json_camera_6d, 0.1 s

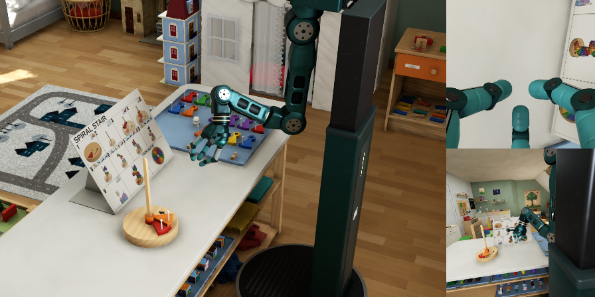R -84 36 2225, -53 75 40, -62 -67 42, 22, tips 0 -19 152, 16 9 152, -17 10 152. Base. Camera 1327, 1 -85 -52
{"arm": {"position": [-0.084, 0.036, 2.225], "rotation": [-0.584, 0.024, -0.812, -0.615, -0.665, 0.422], "gripper": 0.022, "thumb": [0.000, -0.019, 0.152], "index": [0.016, 0.009, 0.152], "middle": [-0.017, 0.010, 0.152]}, "base": [0.000, 0.000, 0.000]}

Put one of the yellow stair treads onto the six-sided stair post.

{"arm": {"position": [-0.067, 0.006, 2.284], "rotation": [-0.462, 0.200, -0.864, -0.645, -0.745, 0.172], "gripper": 0.022, "thumb": [0.000, -0.020, 0.152], "index": [0.016, 0.009, 0.152], "middle": [-0.017, 0.010, 0.152]}, "base": [0.000, 0.000, 0.000]}
